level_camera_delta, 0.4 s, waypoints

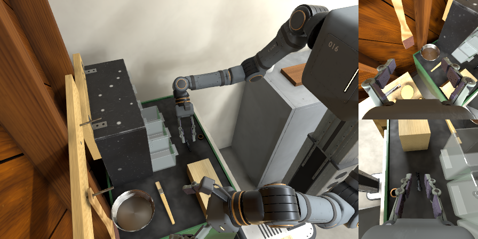R 30 846 680, 14 67 -73, -98 0 -19, 32. L -6 575 239, -79 59 19, 25 2 97, 106. Camera 894, -1 73 68, 100 1 0

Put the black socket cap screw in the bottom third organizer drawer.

R500526491500493500500 L500500500500500500500
